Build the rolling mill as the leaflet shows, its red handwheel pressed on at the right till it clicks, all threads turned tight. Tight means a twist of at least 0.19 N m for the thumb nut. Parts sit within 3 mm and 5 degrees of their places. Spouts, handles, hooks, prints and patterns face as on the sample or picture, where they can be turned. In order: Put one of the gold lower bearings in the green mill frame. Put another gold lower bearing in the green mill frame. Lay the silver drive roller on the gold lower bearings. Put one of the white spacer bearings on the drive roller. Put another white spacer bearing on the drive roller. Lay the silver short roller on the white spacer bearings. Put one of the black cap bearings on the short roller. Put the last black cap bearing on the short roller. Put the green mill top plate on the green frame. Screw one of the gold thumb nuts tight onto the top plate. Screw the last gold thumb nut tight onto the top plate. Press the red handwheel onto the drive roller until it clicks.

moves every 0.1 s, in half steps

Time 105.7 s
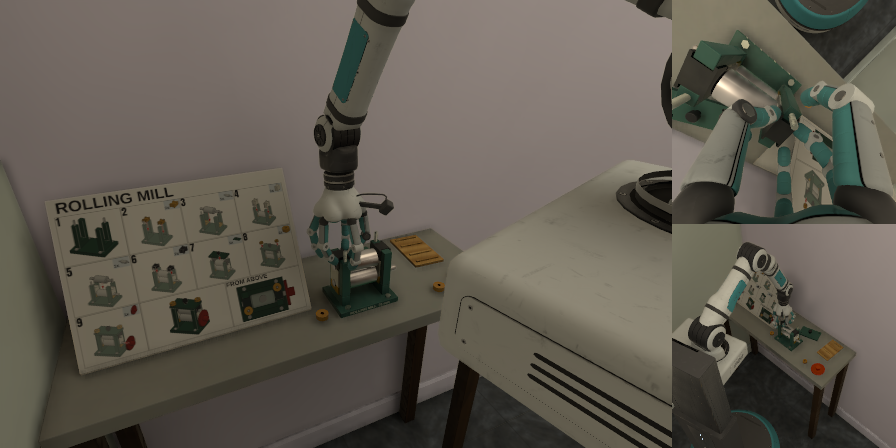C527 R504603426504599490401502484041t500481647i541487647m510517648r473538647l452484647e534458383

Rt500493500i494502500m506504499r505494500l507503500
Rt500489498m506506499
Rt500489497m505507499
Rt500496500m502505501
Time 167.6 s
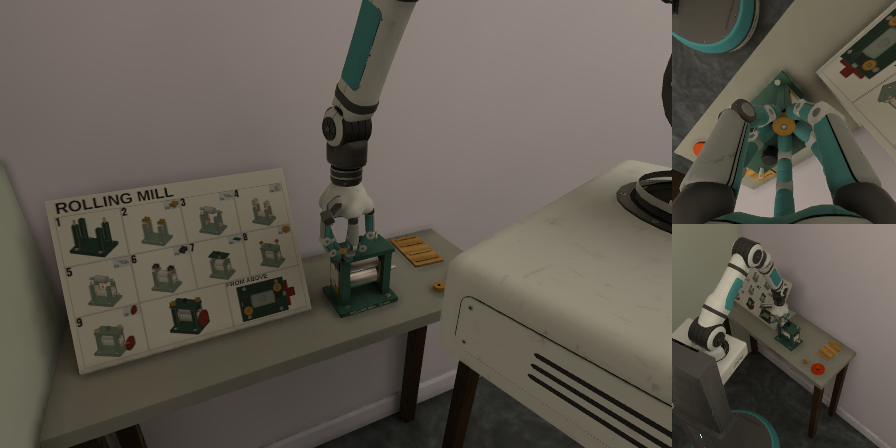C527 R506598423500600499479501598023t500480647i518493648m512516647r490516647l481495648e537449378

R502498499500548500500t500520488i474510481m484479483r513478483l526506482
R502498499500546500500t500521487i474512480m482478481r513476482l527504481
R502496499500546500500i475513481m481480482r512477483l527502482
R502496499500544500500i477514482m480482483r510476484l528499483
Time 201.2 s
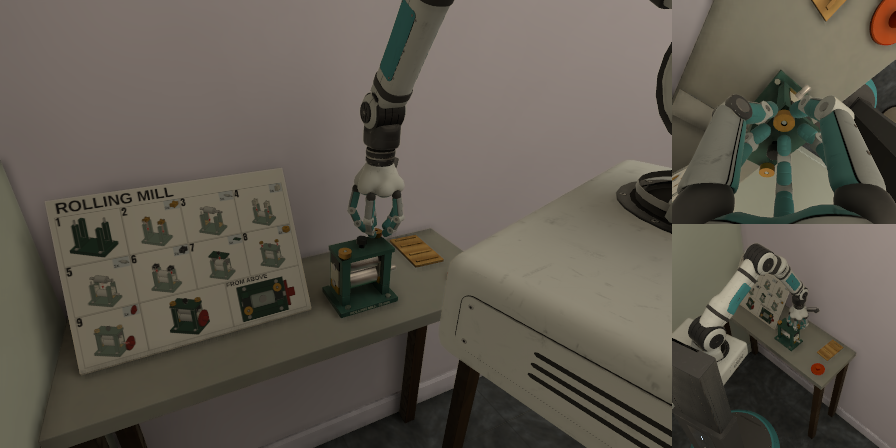C527 R524596444500600500520500402034t500475647i524492647m515521646r485520647l476492647e548452387

hold
Rt500501500l501500500
R502504499500502500500t500505500i497501500m498497500r502497500l504501500
R502512499500504500500t500506500i495502500m497496500r503496500l505501500
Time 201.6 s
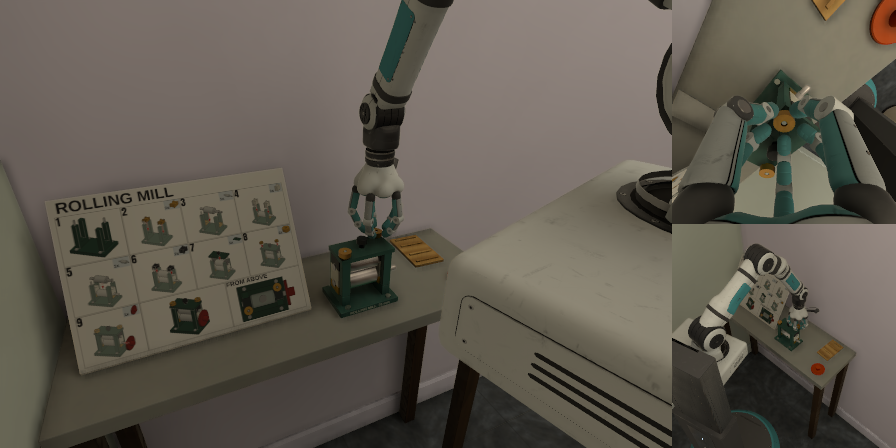C527 R524597444500600500519500402031t500478647i523493647m514520647r486519647l478493647e548452387

R502512499500506500500t500506500r503496500l505502500
R501504497500508500500t500506500i495502500m497496500r503495500l505502500
R501500497500534500500t500506500i495502500m497496500r503495500l505502500
R501498497500574500500t500501499i499500500m500499500r500500499l506502500
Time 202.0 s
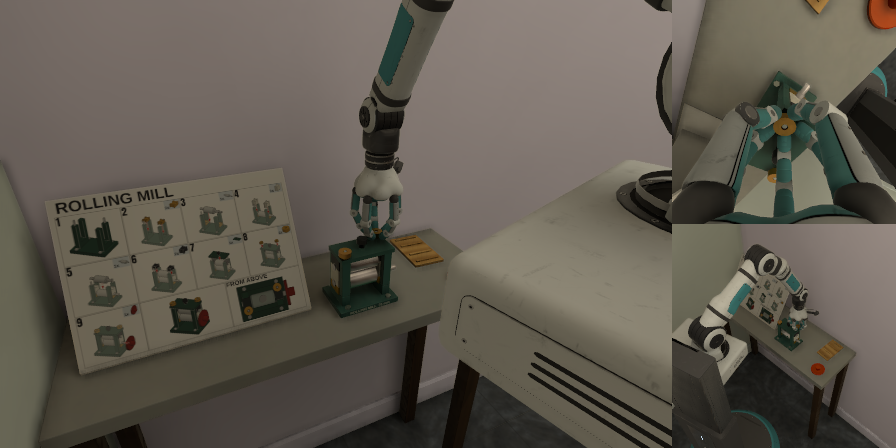C527 R524598444500600500499500400023t500482649i519494648m512516648r488517648l482494648e547454388

R501500497500598500500t500508495i491503495m495493495r505492495l508502495
R501502497500604500500t500514492i483506490m489486490r510485490l516505490
R501500497500604500500t500519490i477508485m485482486r514480486l522506485
R501498497500604500500t500518490r513482487l521506486
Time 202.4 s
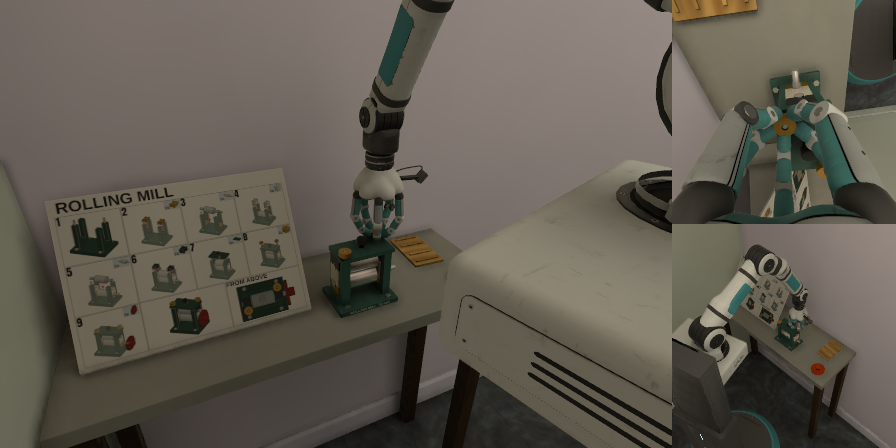C527 R524598444500600500429500430020t500483647i518494647m512515646r489515646l484495646e547454388

R501498497500604500500
R501498497501606502500
R501498497501606502500
R501498497500604500500
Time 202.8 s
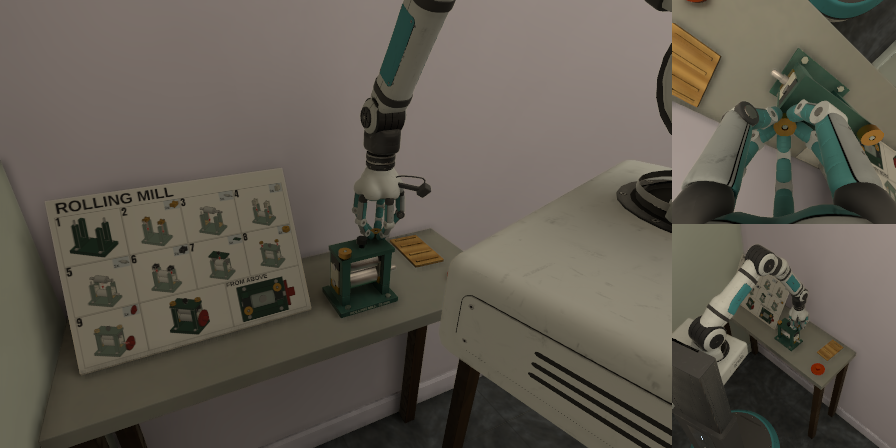C527 R524598444500600500400500502020t500483647i518495646m512515646r489515646l484495646e548454388

R499498498500604500500
R499498498500604500500
R499498498500606500500
R499498498500606500500
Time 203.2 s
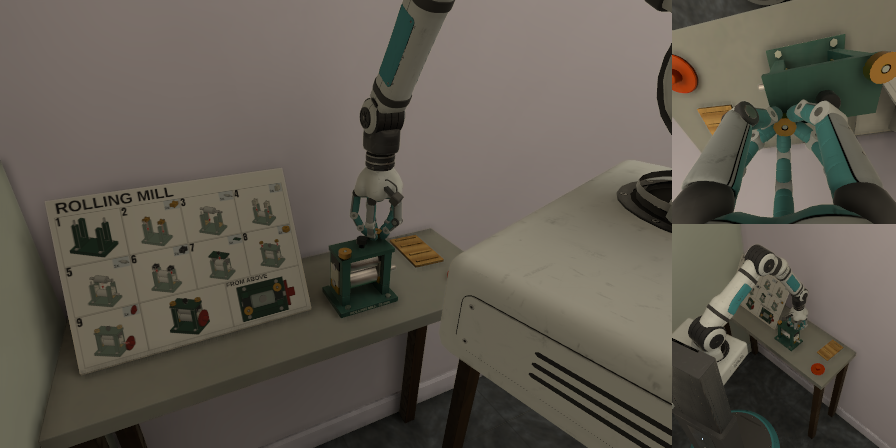C527 R524598444500600500431500572020t500483647i518495646m512515646r489515646l484495646e547454388

R499498498501604502500i478506486r514484487l520505487
R499498498501604502500
R498498501500604500500
R498498501500606500500
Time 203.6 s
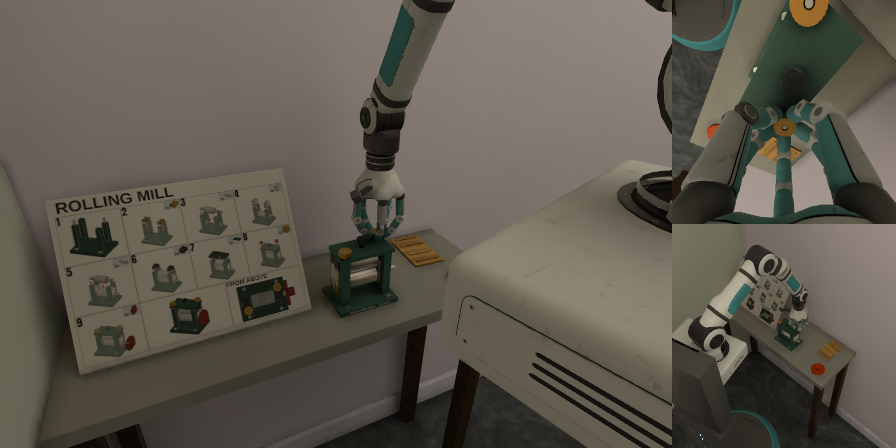C527 R524598444500600500503500600020t500483647i518494646m512515646r489515646l484495646e547454388

R500498500502606499500
R500498500503604501500
R500498500501604502500
R501498502500606500500
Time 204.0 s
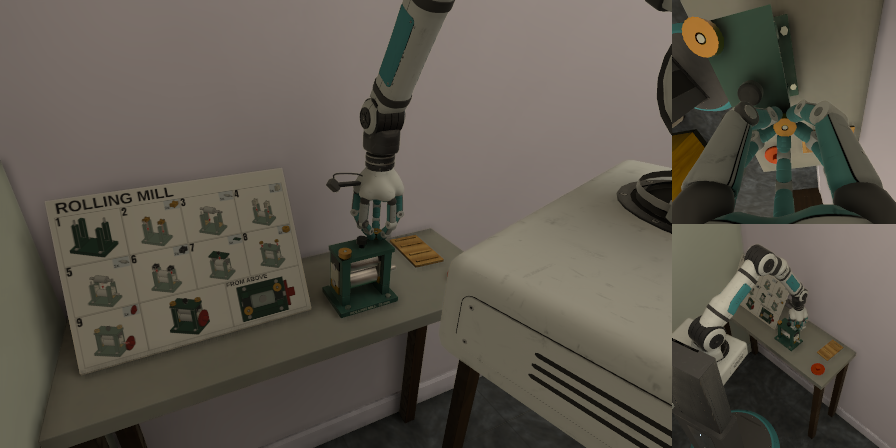C527 R524598444500600500573500568020t500483647i518494646m512515646r489515646l484495646e547454388

R501498502500606500500
R500498500503604501500
R503498501503604501500
R503498501500604500500m485483486r515484487
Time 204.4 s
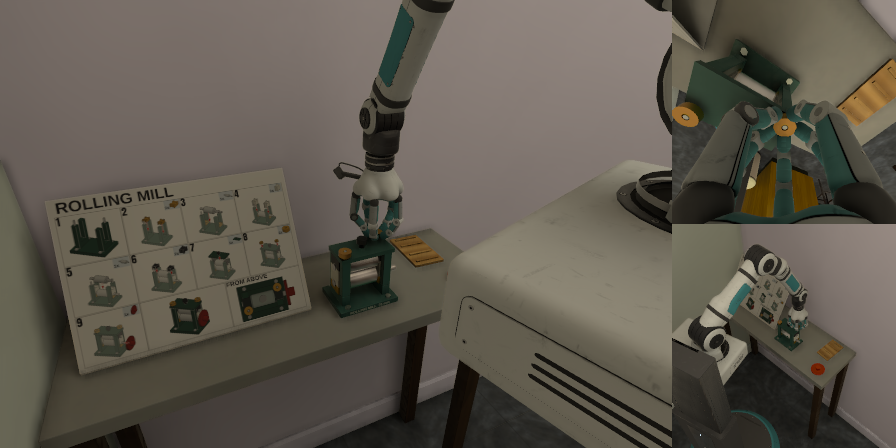C527 R523598444500600500600500496020t500483647i518494646m512515646r489515646l484495646e547454388

R503498501500604500500
R502498499500606500500
R502498499500606500500
R502498499500592500500
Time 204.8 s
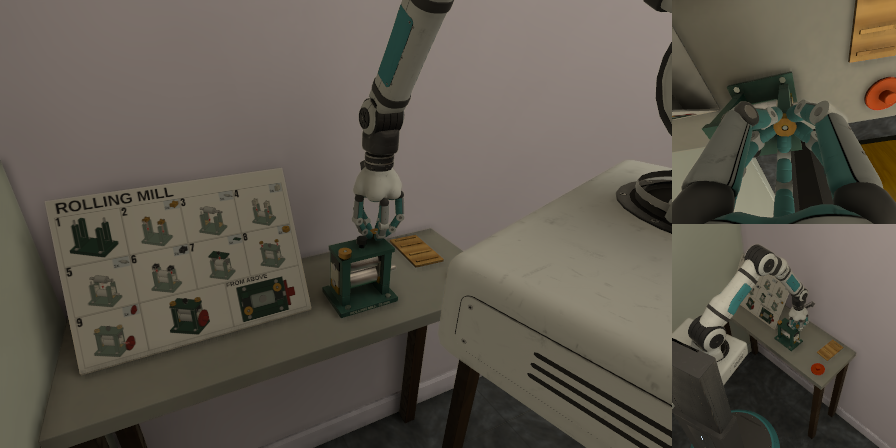C527 R523598444500600500568500427020t500483647i518494646m512515646r489515646l484495646e547454388

R504498498500552500500
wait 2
Rt501516491i480506488m486485488r513486489l519504489
R504496498t500507497i490503496m493493496r506493496l509502496
R504490498500498500500t500499500i500500501m500500501r501500500l500501500
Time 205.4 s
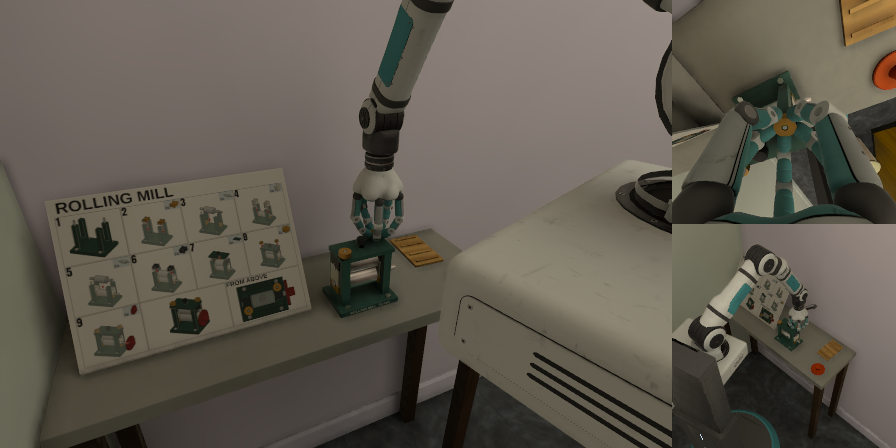C527 R523598444500600500557500418021t500483647i518494646m512515646r489515646l483495646e547454388

R504486498500488500500i501500500m501500500r500501500l499500500
R504486498500452500500t500500499m500500499
R504488498500416500500t500500499i500500499m500501499r500500499l500500499
R503494497500400500500t500499499i501499499m501502499r499501499l500500498
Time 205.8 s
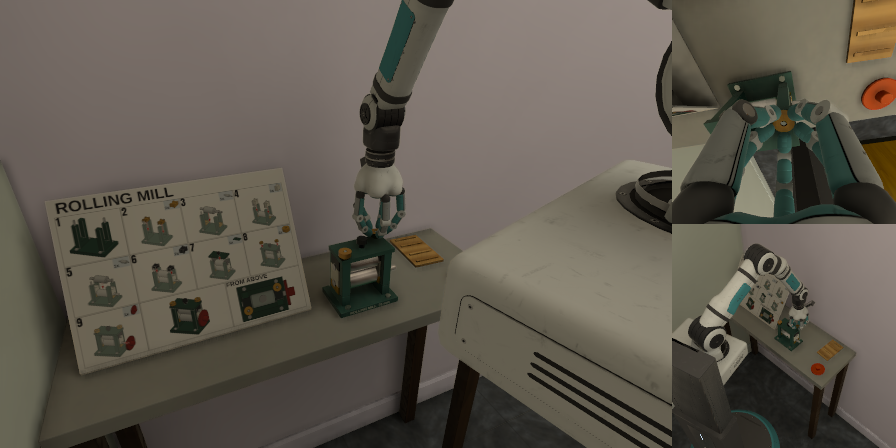C527 R524596444500600500581500441024t500481647i519494647m512516646r489516646l481494647e548452387

R501498497500398500500t500494500i505498500m503505500r496504500l495499499
R502498499500398500500t500493499l495498500
R502498499500396500500t500495500r498503501
R502498499500396500500t500499500m500501501l498499501
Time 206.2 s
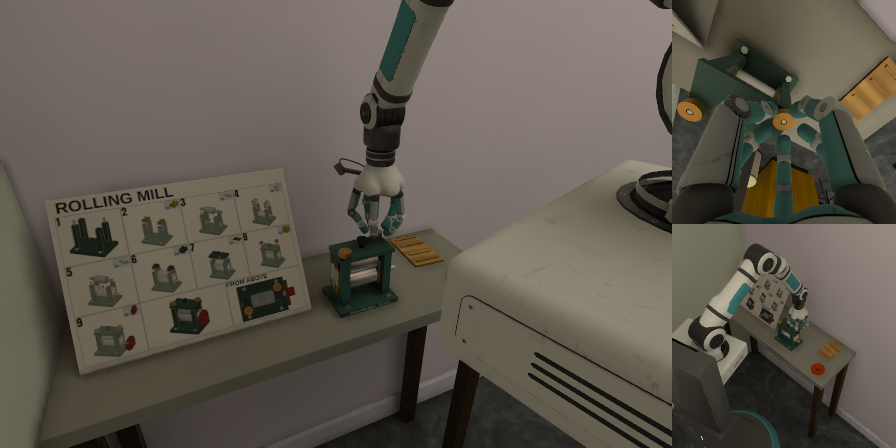C527 R524596444500600500599500515034t500474646i523492647m515520646r485520646l477493646e548452387

R500498500500396500500
R500498500500396500500l499500500
R501500497500398500500
R501500497500398500500
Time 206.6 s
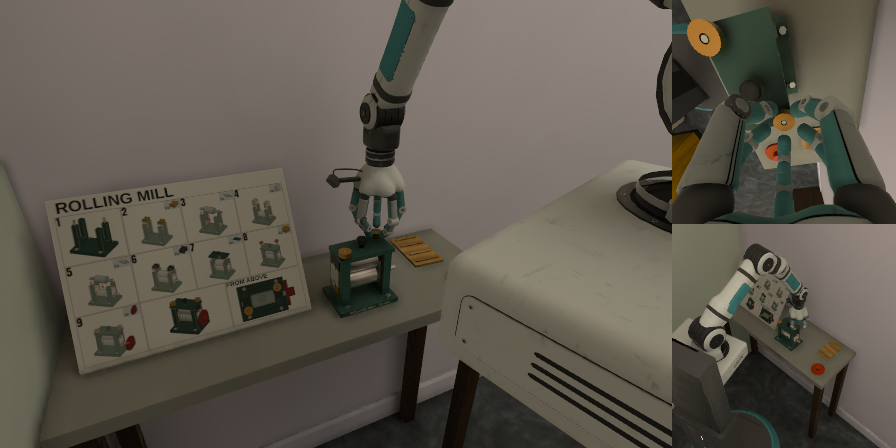C527 R524596444500600500567500574034t500475647i524492647m515521647r485520647l477492647e548452387

R502498499500396500500
R502498499500396500500
R502498499500396500500
R502498499500398500500
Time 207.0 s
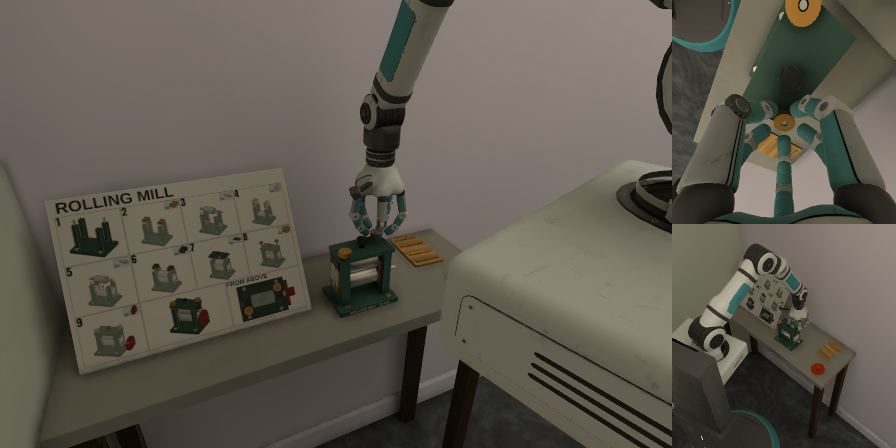C527 R524596444500600500485500599034t500475647i524492647m514520647r485520647l476492646e548452387

R502498499500398500500
R502498499500410500500
R501498497500448500500
hold
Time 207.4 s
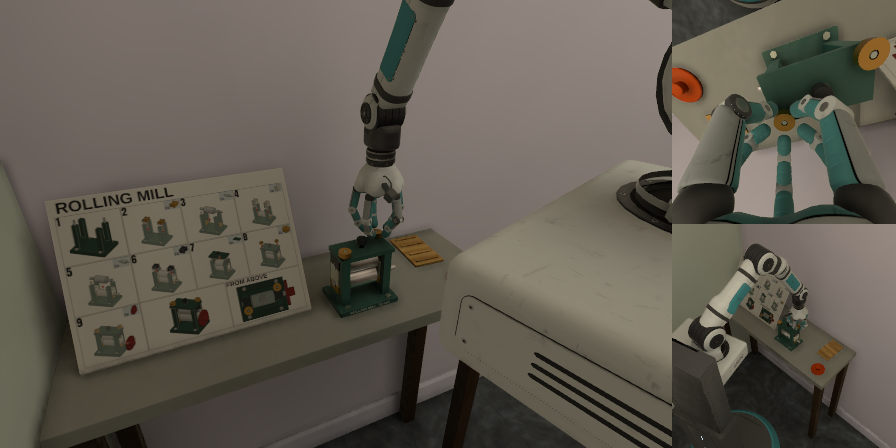C527 R524596444500600500433500574034t500475647i524492647m514520647r485520647l476492646e548452387

R502498499500498500500
R502498499
hold
R501500497t500503500i497501500m498497500r502497500l502500500
R501508497500502500500t500505500i495502500m497495500r503495500l504501500
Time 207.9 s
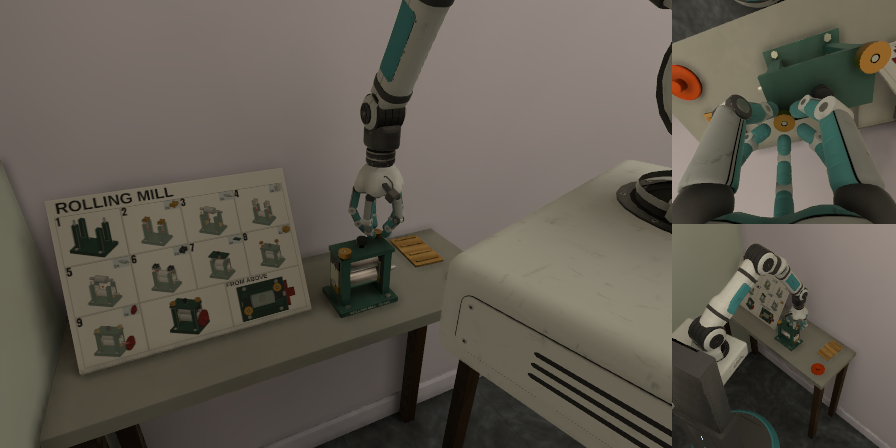C527 R524597444500600500431500572032t500476647i523493647m514519647r486519647l477492646e548452387

R502512499500506500500t500505500
R500508500500508500500t500505500i495502500m497495500r503495500l504502501
R502502499500520500500t500505500i495502500m496495500r500499500l504502501
R501498497500556500500t500501500i499500500m499499500l505502500
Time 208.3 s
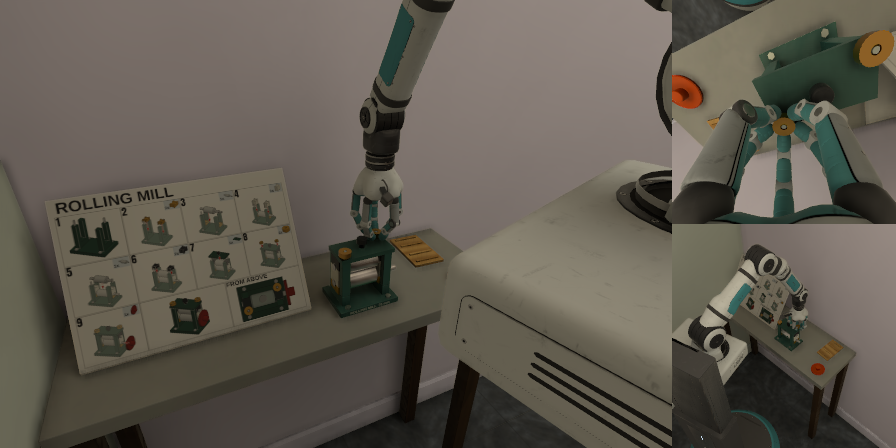C527 R524598444500600500437500577023t500481647i519494647m512516648r488516648l480494647e548454388

R501498497500590500500t500502499i497501499m498497499r502497499l503501499
R502500499500602500500t500508496i489504494m492489493r508489494l511503494
R502500499500604500500t500514492i481506488m487483487r513482488l519505488
R501500497500604500500t500518490i476508485m484479484r515479485l523506485
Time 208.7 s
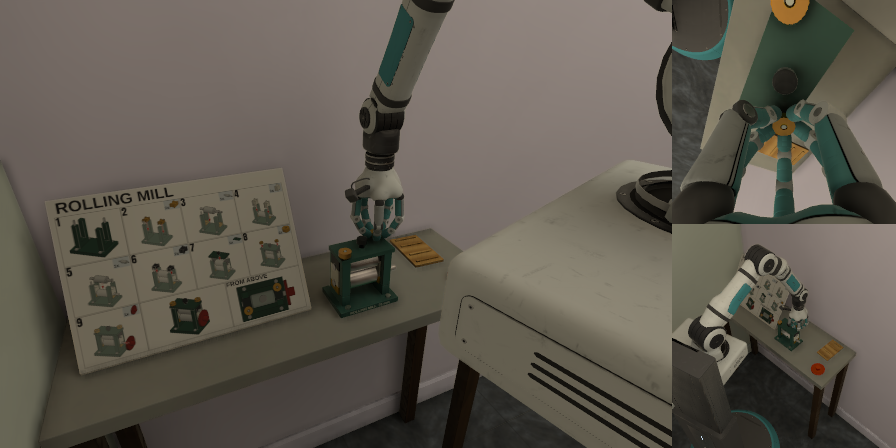C527 R524598444500600500514500599021t500482647i517494647m511514647r490515647l482495647e547454388

R501498497500604500500m484481484
R501498497501604502500t500514492i482507489m486484488r510483488l518505489
R501498497501604502500t500512494i484506491m488486490r508484491l515504492
R501498497500604500500
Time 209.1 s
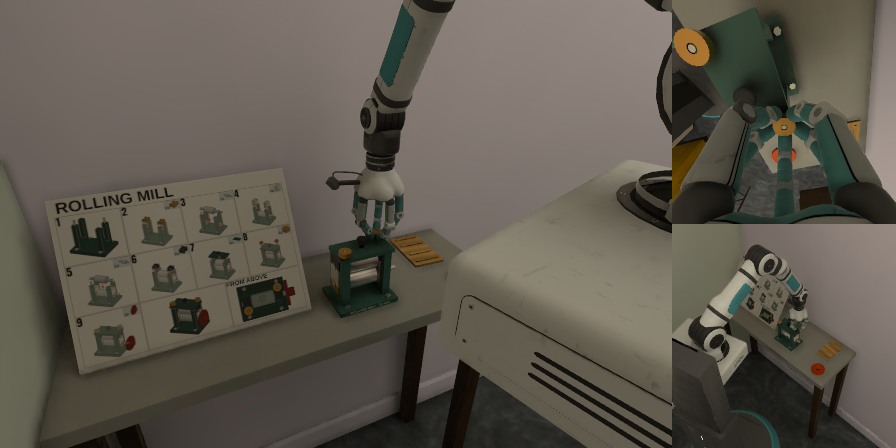C527 R524598444500600500580500561021t500482647i517494647m512514647r490516647l483495646e548454388

R502498499500604500500m487486489r508484490l516503491
R502498499500604500500m486487490
R501498497500606500500i485508491l516501492
R501498497500606500500m485488490
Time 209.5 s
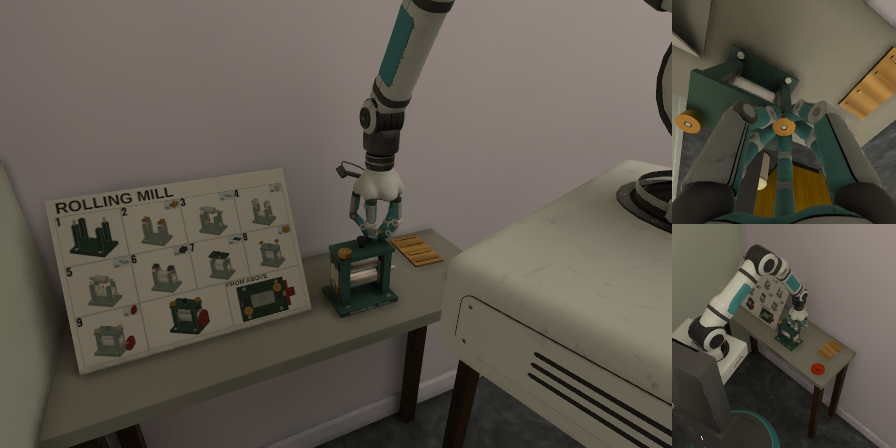C527 R524598444500600500599500486021t500481647i517493647m513513647r491516647l482496646e547454388

R501498497500600500500t500514492i484510489m483487488r508482489l518500490
R501498497500586500500t500516492i482511488m481486487r509480488l520500489
R501498497500574500500t500517490i480513486m480485485r510478486l523500487
R501498497500568500500m479485485l523499487
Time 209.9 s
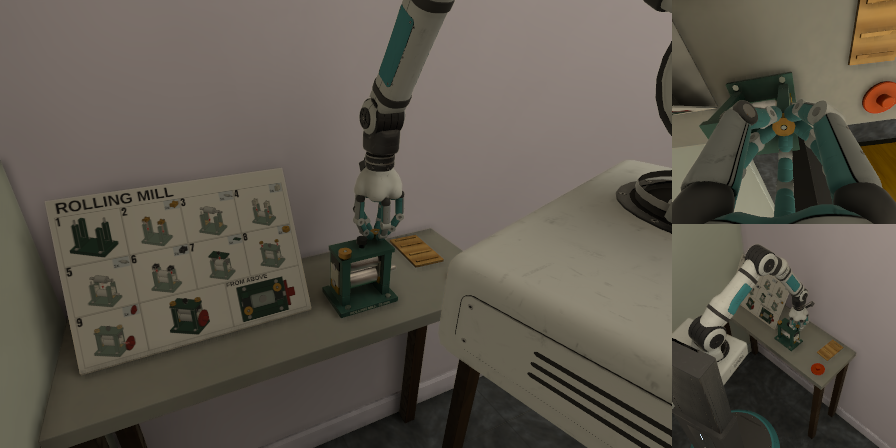C527 R524599444500600500573500431020t500482647i516492646m513512647r491516647l482497646e547454388

R501498497500558500500r509478486
R501498497500534500500i481514487r509477486l524498487
hold
Rm478486485l524497487
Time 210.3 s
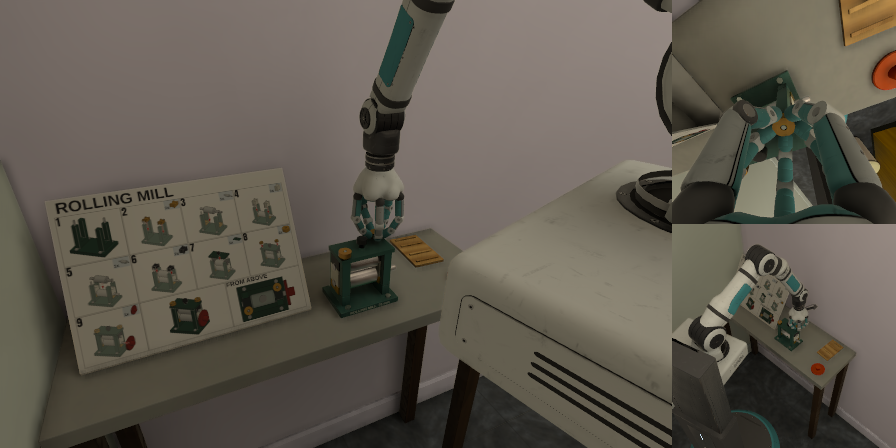C527 R524599444500600500557500418020t500482647i516493646m513512647r491516647l482497646e547454388

hold
Rt500511494i487508492m487489491r507485491l516501492
Rt500503498i497502498m496498498r501496498l504500498
R501496497t500499500i501500500m500501500r500501500l499500500
R501490497500498500500m500501500
R501486497500484500500i500501500r499500500
R501488497500450500500t500500499i500501499m500501499r499500499l499499499
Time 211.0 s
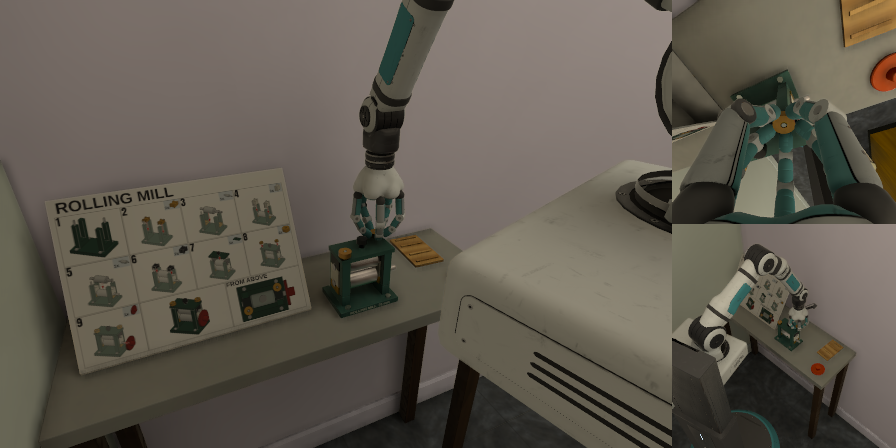C527 R524598444500600500559500419024t500480647i518491647m515514648r491517647l480497647e548453387

R501492497501418502500t500497499i503499499m501503499r497503499l497498499
R501494497501404502500t500494499i505499499m503507499r496504500l495497500
R502496499500402500500t500495500i506499499m501506500
R500498500500402500500t500498500i504501500r497502500l498498500
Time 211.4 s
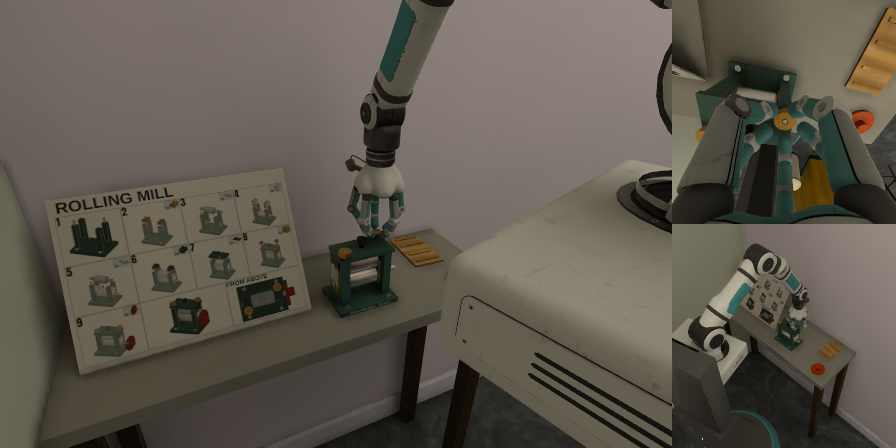C527 R524596443500600500597500476033t500475646i523491646m516519646r487520647l477494646e548452387

R500500500500404500500i501501500r498500500l499498500
R502498499500404500500i500501501m499501500
R502498499500402500500
R502498499500402500500
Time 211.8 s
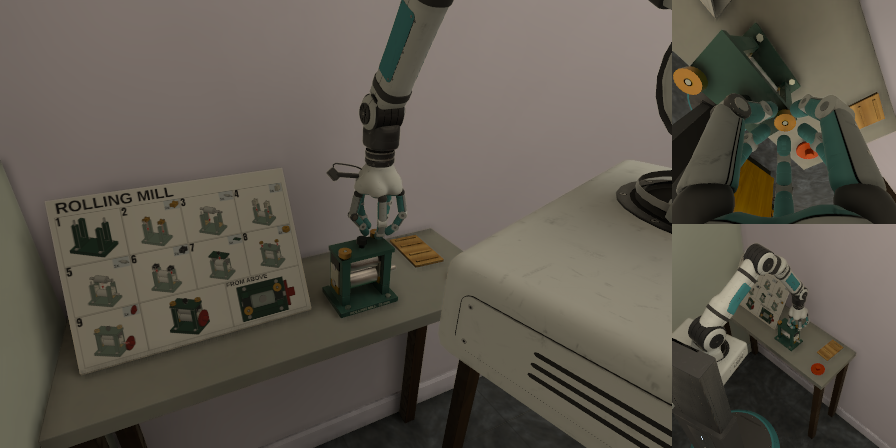C527 R524596444500600500588500548035t500475646i524492647m515520646r485520647l476492646e548452387

R502498499500402500500
R502498499500402500500
R502498499500416500500
R502498499500452500500
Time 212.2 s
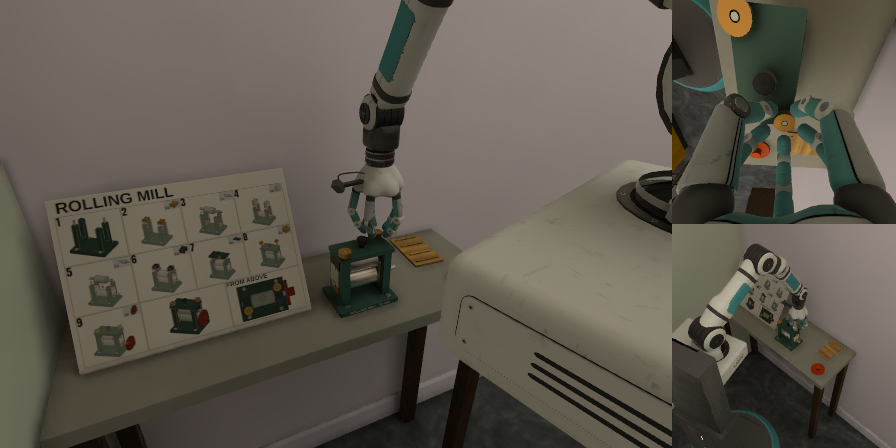C527 R524596444500600500536500593035t500475646i524492647m515520646r485520647l476492646e548452387

hold
hold
R502508499i499500500
R502514499500504500500t500504500i495502500m498497500r503497500l503501500
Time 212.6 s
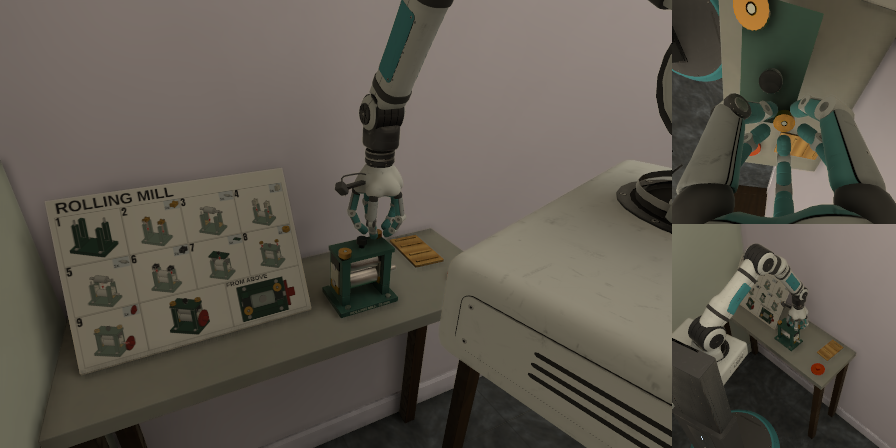C527 R524597444500600500530500595035t500475646i524492647m515520646r485520647l476492646e548453387

R502510499501508502500m497496500r503496500l504501500
R502502499501512502500t500504500i494502500r503496500l504501500
R503498497500524500500t500504500i494502499m497496500r503496500l504501500
R501498497500536500500t500504500i494502499m497496500r503496500l504501500
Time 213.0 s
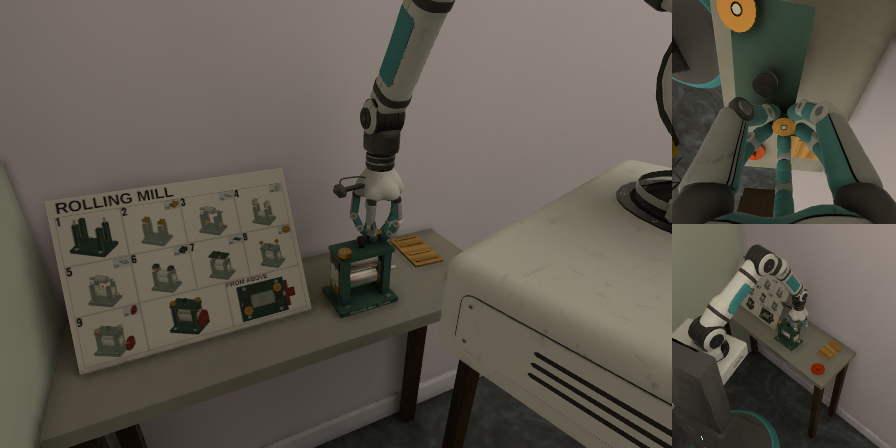C527 R524598444500600500540500591025t500479646i519494647m512517647r488516647l480493646e548454388

R501498497500542500500t500505500i499500499m499498500r503496500l504501500
R502500499500544500500t500501500i497501499m499498499r501498499l501500500
R502500499500544500500t500507496i487506493m492490493r507488493l511504494
R502500499500544500500t500515491i477510486m485482486r512479485l520506487
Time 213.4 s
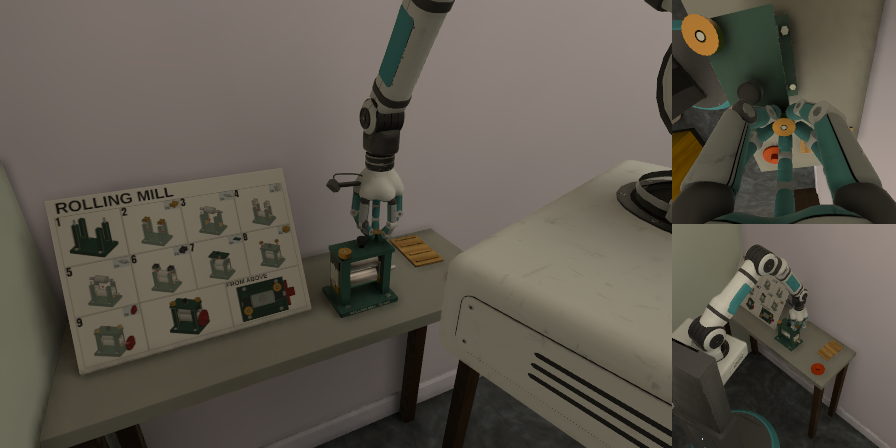C527 R524599444500600500568500574022t500481647i518493647m512515647r491517647l481494647e547454388

R501498497500544500500t500520487i472512480m482478481r515474480l526508482
R503498497500544500500r513474481l526506483
R503496497500544500500i475513481m481481483r511472481l527503483
R503496497500544500500t500518489i476515482m479483483r508471481l527501483
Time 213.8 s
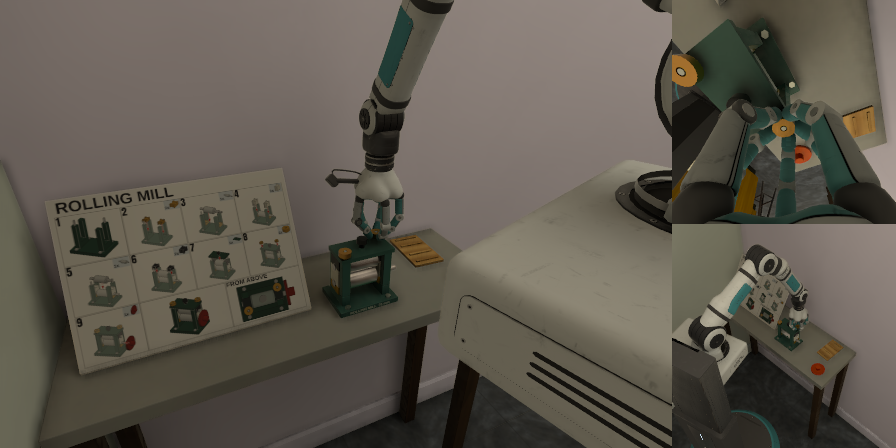C527 R524599444500600500588500548020t500483645i514490646m514511645r495518646l482499645e547454388

R503496497500546500500i477517481m477485483l527498483
R504496498500544500500i477519481m476486483r507471481l527496483
R502496499500532500500i478520481m475487483r506470481l527494483
R501496497500522500500
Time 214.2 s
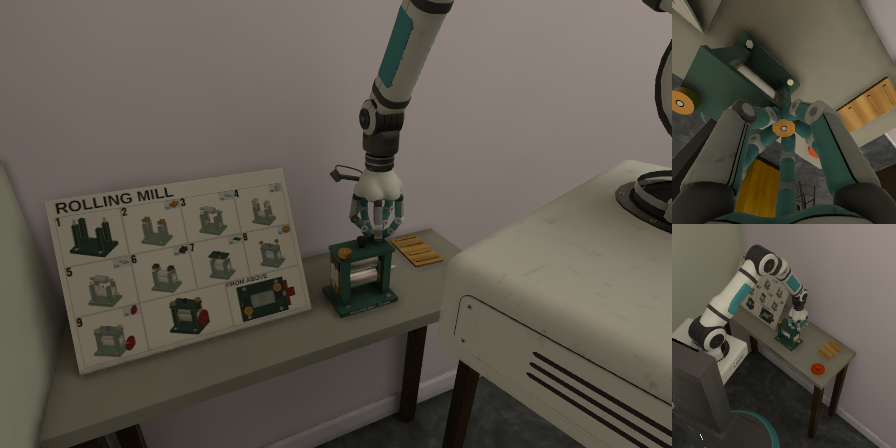C527 R524599444500600500598500520020t500483646i514490646m515510645r494517646l482499645e547454388

R503496497500516500500i478522481m474488483r505470481l528492483
R503496497500516500500
R503496497500516500500i479523481m473488483r506470481l529492483
R503496497500516500500
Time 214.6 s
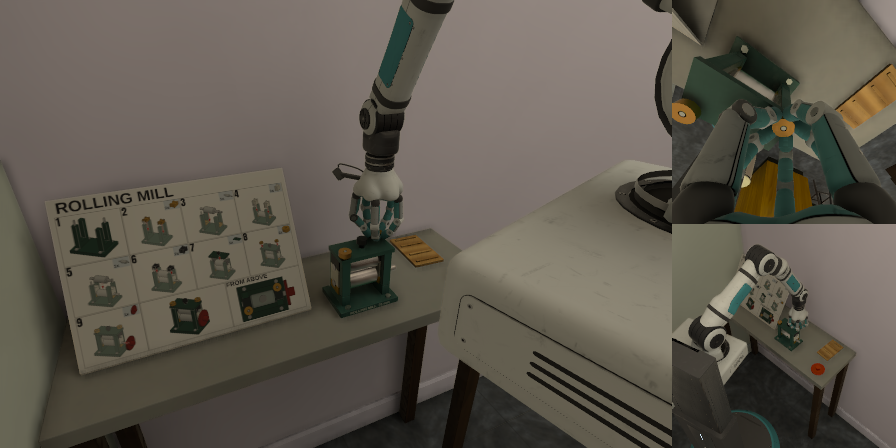C527 R524599444500600500600500509019t500482646i515492646m513511645r491516646l482497645e547454388

R503496497500516500500
R501498497500498500500
Ri477518481m474488483l530493481
hold
